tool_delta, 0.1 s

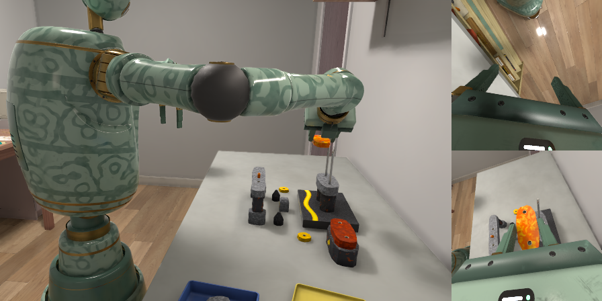R 258 181 819, 11 64 76, 99 0 -15, 44. L -219 238 1285, 0 100 0, -67 0 74, 110. Base. Camera 422, 1 26 96, 100 -2 0

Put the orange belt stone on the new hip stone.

R518526525500500500494 L500500500 B500500500
